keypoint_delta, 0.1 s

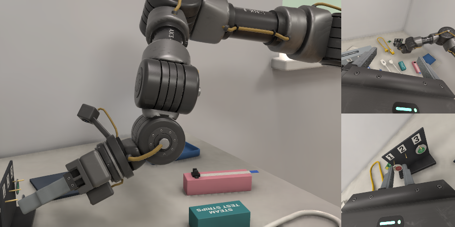R -202 308 637, -88 40 -26, -10 37 92, 24. L 242 5 542, -92 34 17, 19 1 98, 110. Base. Camera 364, 0 26 97, 100 0 0

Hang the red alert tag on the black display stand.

R498500500500502505501498494 L500500500 B500500500
